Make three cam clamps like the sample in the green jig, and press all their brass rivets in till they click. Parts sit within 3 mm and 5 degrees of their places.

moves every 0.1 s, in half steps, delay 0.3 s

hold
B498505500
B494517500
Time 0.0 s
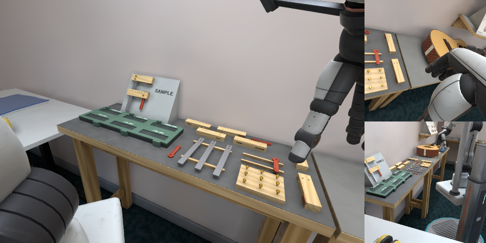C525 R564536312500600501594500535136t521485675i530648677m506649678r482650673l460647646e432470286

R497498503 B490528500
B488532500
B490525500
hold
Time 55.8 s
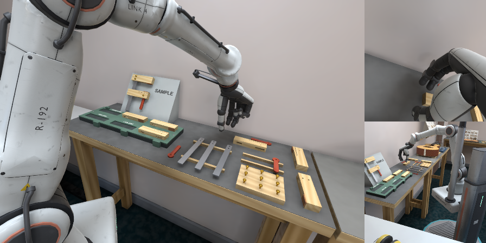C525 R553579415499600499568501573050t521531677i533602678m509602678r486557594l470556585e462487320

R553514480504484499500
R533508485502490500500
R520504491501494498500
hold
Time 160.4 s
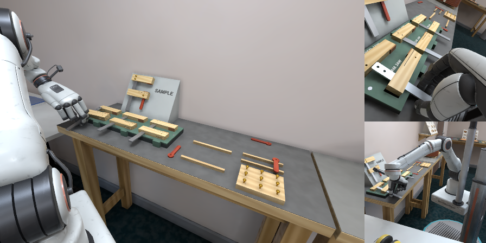C525 R385592437513597518591495458018t522546677i534586678m509586679r486557594l470556585e401503352

Rt504534486i497485493m499485491r500500496l501500496
Rt504535486i497483493m499484492r500500496l501501496
Rt504536485i497482493m499482492r500500496l501501496
Rt504536484m499482491r500500496l501501496
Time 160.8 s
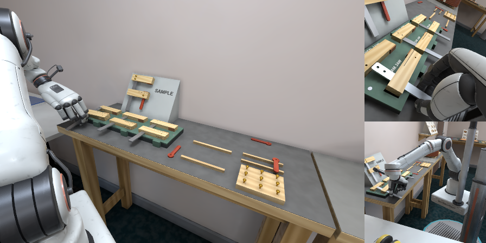C525 R385592437513597518591495458015t522548676i533584678m509584678r486557592l470556583e401503352

Ri497481493r500501496
Rt504536484r500501496l500501497
Rr500501496l500501497
hold
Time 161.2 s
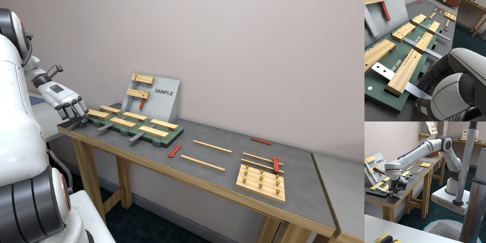C525 R385592437513597518591495458013t522549676i534584678m509584678r486557587l470557578e401503352

R500498498r499501497l500501497
R498498499499502502500
R496498499t504536485r499502498
R496498501499502502500
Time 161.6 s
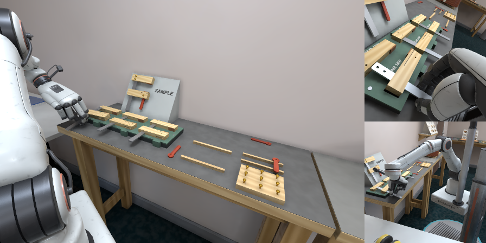C525 R385592437513597518591495458013t522549676i534584678m509584678r486558582l470558574e401503352

R496498501500502502500
R496498499501504504500r500502498l500501499
R496498499
hold
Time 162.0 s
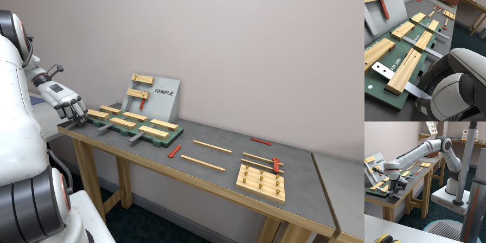C525 R384592437512598517590496456013t522549676i534584678m509584678r485559581l469559573e401504353

R500500498498500500500
hold
hold
R502498500
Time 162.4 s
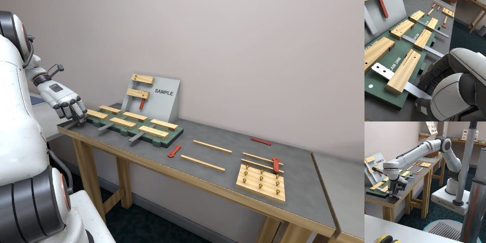C525 R383592437511598517589498455013t522549676i534584678m509584677r486561579l469560572e401504354

R502496500497498503500
R502494500493498504500
R501492498491500504500
R501492498489500507500
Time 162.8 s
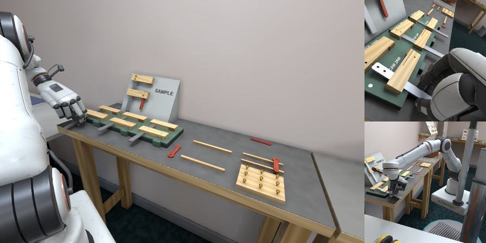C525 R383592437511598516589497455013t522549676i534584678m509584678r486561579l469560572e401505354

R504490499487498507500
R504490499487498505500
R502492500489498505500
R502496500493500504500
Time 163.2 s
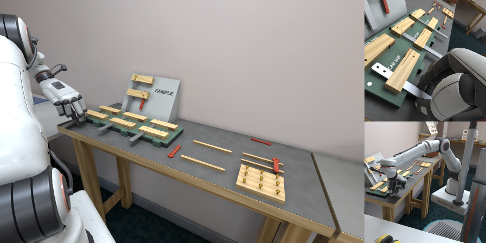C525 R383591436507599508590498456013t522549676i534584678m509584678r486561579l469560572e401506355

R504496499497500503500
hold
R502498500500500500500
hold
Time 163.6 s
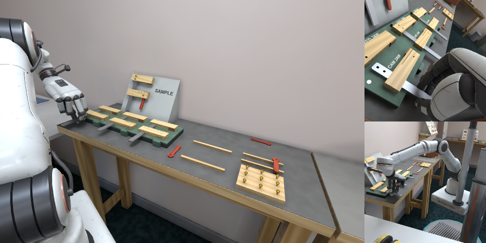C525 R383590436503600500590497457013t522549676i534584678m509584678r486561579l469560572e402508358

hold
R503496503
R506496509498500500500
R509498510
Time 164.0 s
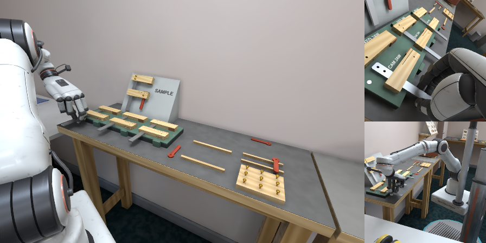C525 R383590436503600500590497457013t522549676i534584678m509584678r486561579l469560572e402508358

R506500507
R503500503
R502500501
R502500500
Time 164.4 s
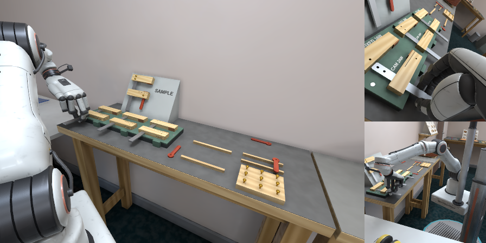C525 R384589438503600499590497457013t522549676i534584678m509584678r486561579l469560572e402509360

R502502500
hold
R502502500
hold
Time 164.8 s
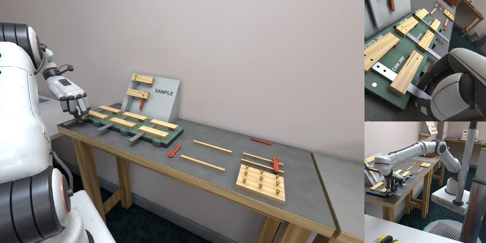C525 R385590439503600499590497457013t522549676i534584678m509584678r486561579l469560572e402510360

hold
R502498500
R502496500
R505494503
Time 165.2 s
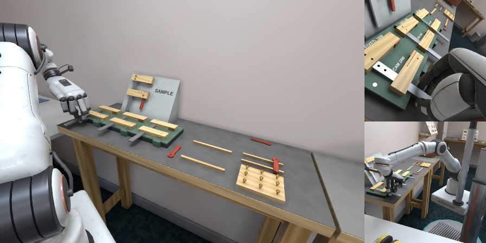C525 R385590439503600499590497457013t522549676i534584678m509584678r486561579l469560572e402510361

R505496505
hold
hold
hold
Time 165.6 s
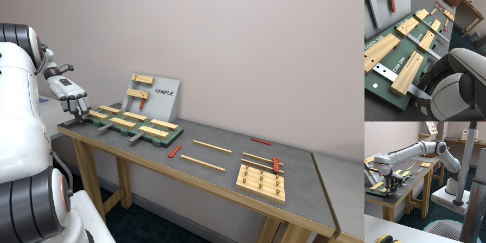C525 R385590440503600499590497457013t522549676i534584678m509584678r486561579l469560572e402510361

Rt502519494i498490496m499491496
Rt499500500i500499500m500499500
Rt500499500i500501500m500501500
Rt500499500i500502500m500502500
Rt500499500i500503500m500502500
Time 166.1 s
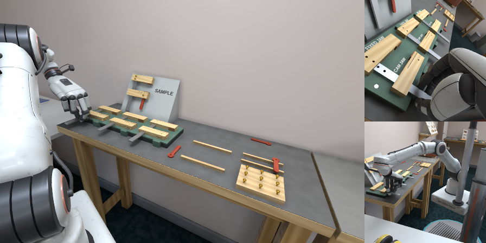C525 R385590440503600499590497457014t522548676i534584678m509584678r486561579l469560572e402510361

Rt500498500i500503500m500503500
Rt500497499i500504500m500503500
Rt500498499
hold
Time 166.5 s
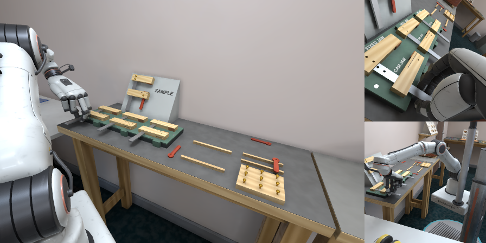C525 R385590440503600499590497457019t522546676i534587678m509586678r486561579l469560572e402510361

Ri501500500
R501498496t500501500i500499500
R497498488500500502500
R492498477501500504500r501499501l500499501
R488498468499502504500t500500501i500501500r501498506l500498505
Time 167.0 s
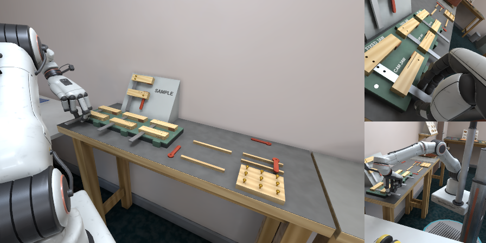C525 R385590440503600499590497457024t522544675i534589678m509589678r486561579l469560572e402510361

R488498468499502504500t500499501i500501500m500501500l501496506
R490498476r499498510l501497508
R494498483l501500505
Rr499500505l501500504
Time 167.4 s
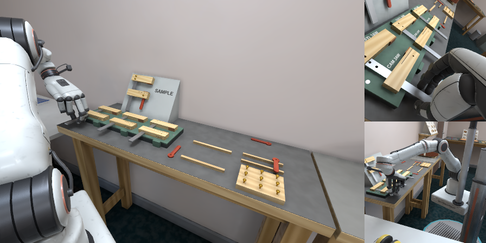C525 R383590435500600499590499456024t522544676i534589678m509589678r487559583l468558575e403507358

Rr500500503l501500502
Rt500502500i500497500m500497500r500499503l501499504
Rt500504500i500495500m500495500
Rt500504500m500495500
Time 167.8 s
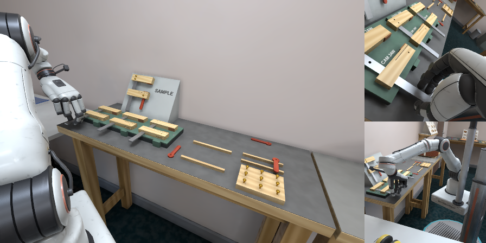C525 R382589432500600499590500456025t521543676i534590678m509590678r486558591l470556582e403505356

Rt500504500i500496500m500496500
Rt500502499i500499499m500499499
Rt501509498i499496499m499496498r500501497l500500497
Rt501515495i498493497m499493496r500500496l501500496
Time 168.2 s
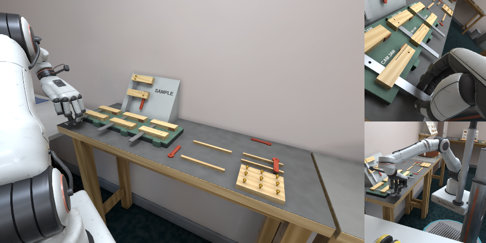C525 R382589432500600499590500456018t522546677i534586678m509586678r486557594l470556585e403505356

Rt501517495i498492498m499492497r500500496
R502498500t501517495i499491498m500491497r500500496l501501496
R503498503i499491498r500500496
R507498511r500501496l501501497
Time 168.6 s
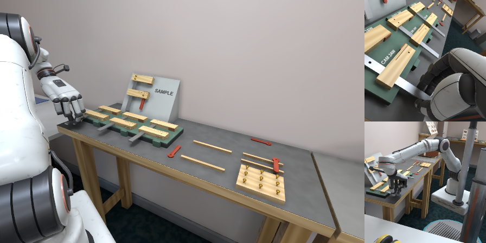C525 R382589432500600499590500456015t521548676i533584678m509585677r486557590l470556582e403505356

R511498518r500501496l500501497
R514498523
R513500519r500501496l500501497
R510500516
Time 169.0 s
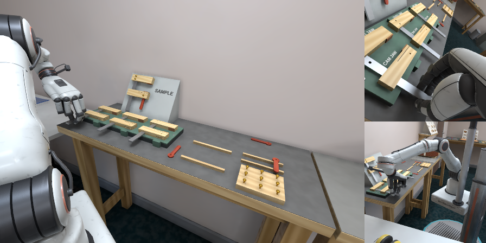C525 R382589434500600499590500456015t521548676i534584678m509584678r486557586l470557578e403506357

R507498511t502517495r499501497l500501497
R504498507
R502500501r499502498l500501498
hold
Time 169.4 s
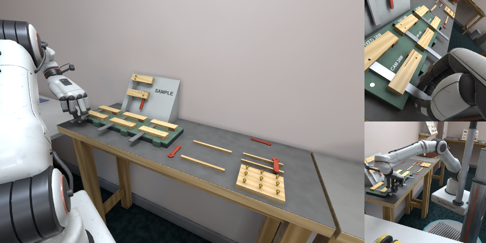C525 R385589438500600499590500456015t521548676i534584678m509584678r486558582l470558575e403508360

hold
R502498500
hold
hold
hold
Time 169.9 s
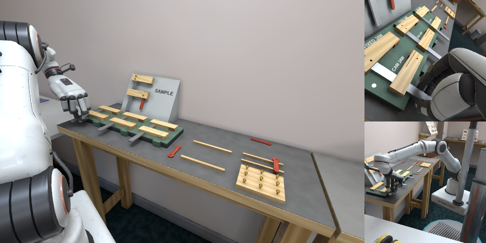C525 R385589439499600499590500456015t521548676i533584678m509584678r485560580l469559572e403509360

Rt502514496i499493497m499494497r500501499
Rt501506499i500497499m500497499
Rt500499500i500501500m500501500r500499500
Rt500499500r500499500
Rt500499500i500502500m500502500
R501500498t500498500i500502500m500502500
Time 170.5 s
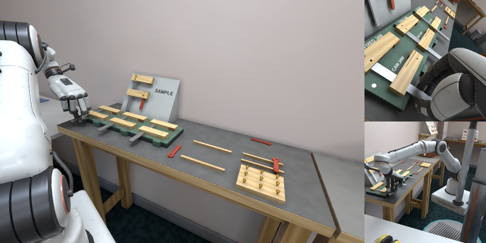C525 R385589439499600499590500456016t521546677i534584678m509584678r486560579l469559572e403509360

Rt500496500i500504500m500504500
Rl499500500
Rt501499500i500504500m500503500r500499502l500498503
Rm500502500r501498509l500499505
Rl501497508
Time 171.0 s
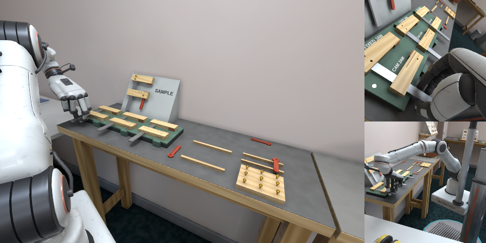C525 R385589439499600499590500456024t521543677i534588678m509588678r486559580l469559572e403509360

R502488500r500499505l501499505
R502476500r499500503l500500504
R502466500r499500503l501500502
R502460500l501500502
